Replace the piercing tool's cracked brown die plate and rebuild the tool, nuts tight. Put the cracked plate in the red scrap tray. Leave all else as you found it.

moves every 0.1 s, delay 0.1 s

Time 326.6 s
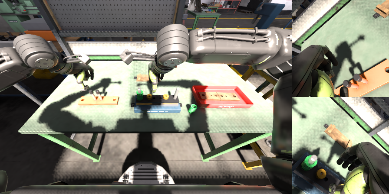C548 R513569328500600500492500600044t515517624i521576625m504576625r487577622l472579610e595527296 L434576340500600500499500400031t516484607i516421608m506457574r490459566l478461560e373547271 E500548

R553500491
R553499491
R554500491e543513457
R553503491
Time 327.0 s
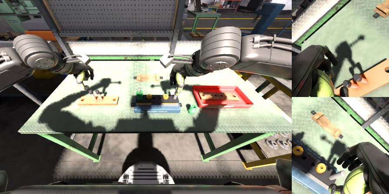C548 R536569324499600500492500600044t515517624i521576625m504576625r487577622l472579610e615533280 L434576340500600500499500400031t516484607i516421608m506457574r490459566l478461560e373547271 E500548

R550508492
R540523493
R528535495
R516534497
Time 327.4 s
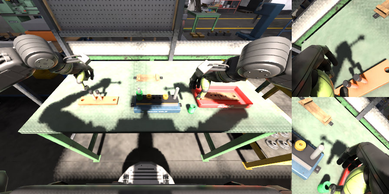C548 R555576321499600500492500600044t515517624i521576625m504576625r487577622l472579610e627543263 L434576340500600500499500400031t516484607i516421608m506457574r490459566l478461560e373547271 E500548

R508526498
R503514499
hold
R499499499501500500500
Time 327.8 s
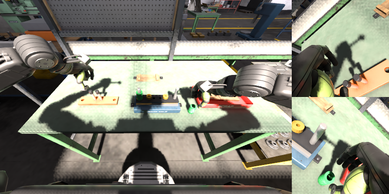C548 R559586321499600500492500600044t515517624i521576625m504576625r487577622l472579610e628546259 L434576340500600500500500400031t516484607i516421608m506457574r490459566l478461560e373547271 E500548

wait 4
R500499500
hold
R500499500
hold
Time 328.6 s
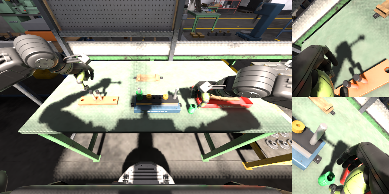C548 R559586321499600501492499600044t515517624i521576625m504576625r487577622l472579610e628546259 L434576340500600500499500400031t516484607i516421608m506457574r490459566l478461560e373547271 E500548

hold
R500507499
R500516499
R500523499
R499525499
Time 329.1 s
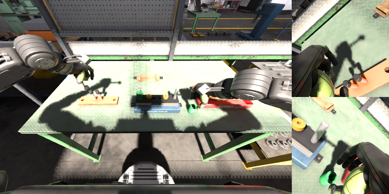C548 R559591321499600501492499600044t515517624i521576625m504576625r487577622l472579610e629548259 L434576340500600500499500400031t516484607i516421608m506457574r490459566l478461560e373547271 E500548

R500522498500500499500
R500515499
R500508499
hold
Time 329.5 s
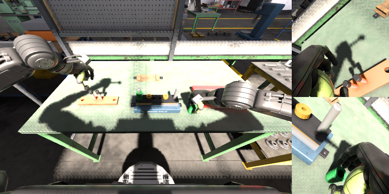C548 R559599321500600500492500600044t515517624i521576625m504576625r487577622l472579610e628551260 L434576340500600500499500400031t516484607i516421608m506457574r490459566l478461560e373547271 E500548

hold
hold
Rt500505500i500496500m500495500r500495500l500497500
hold
Rt500505500i500496500r500495500l500497500
